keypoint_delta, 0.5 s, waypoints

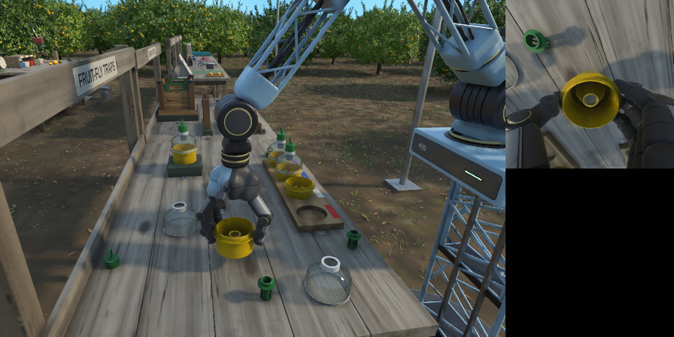R -34 435 645, 0 100 0, -95 0 30, 88, tips 0 -57 176, 30 47 178, 0 55 178, -30 46 178. Base. Camera 518, 1 39 92, 100 -1 0

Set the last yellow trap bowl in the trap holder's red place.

R593475584486500505514500496t500510500i500495500m500486499r500497500 B500500500
